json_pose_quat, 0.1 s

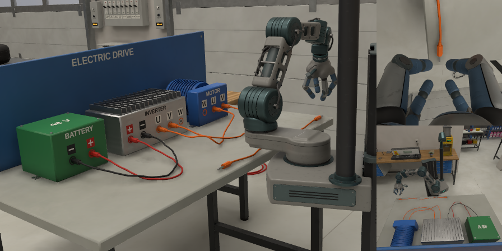R 70 -530 971, 2 -34 -94, 40 -86 32, 41, tips 0 -30 157, 30 0 158, 0 30 157, -31 0 158. Base. Camera -110 1549 1431, 33 -90 -27, -94 -33 -6
{"arm": {"position": [0.070, -0.530, 0.971], "rotation": [0.170, 0.964, 0.204, -0.023], "gripper": 0.041, "thumb": [0.000, -0.030, 0.157], "index": [0.030, 0.000, 0.158], "middle": [0.000, 0.030, 0.157], "ring": [-0.031, 0.000, 0.158]}, "base": [0.000, 0.000, 0.000]}

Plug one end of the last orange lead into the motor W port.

{"arm": {"position": [0.077, -0.529, 0.958], "rotation": [0.124, 0.971, 0.206, -0.017], "thumb": [0.000, -0.031, 0.157], "index": [0.030, 0.000, 0.157]}}
